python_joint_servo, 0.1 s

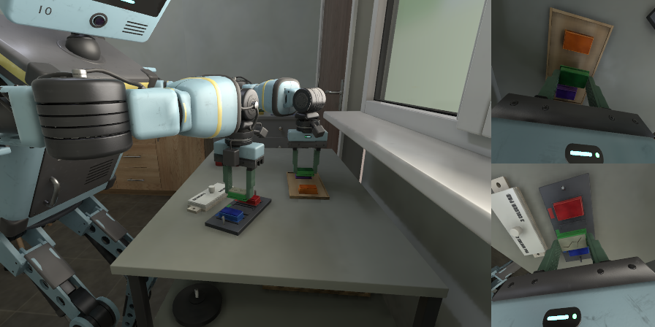R joints 123 7 -91 83 91 -88 -2, 514 27 64, -2 1 -100, 98 -21 -2, 49. L joints 123 30 -93 63 91 -87 -47, 659 246 58, 0 -1 -100, -98 -18 0, 49. Torso joints 309. Base. Camera 697 -515 320, -28 91 -31, 96 29 -2
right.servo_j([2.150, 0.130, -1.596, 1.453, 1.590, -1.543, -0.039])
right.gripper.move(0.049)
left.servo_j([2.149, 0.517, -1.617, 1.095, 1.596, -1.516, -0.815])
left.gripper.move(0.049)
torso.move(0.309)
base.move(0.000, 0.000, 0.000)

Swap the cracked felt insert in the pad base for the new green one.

right.servo_j([2.184, 0.182, -1.577, 1.578, 1.622, -1.568, 0.035])
right.gripper.move(0.045)
left.servo_j([2.164, 0.522, -1.592, 1.186, 1.618, -1.549, -0.789])
left.gripper.move(0.044)
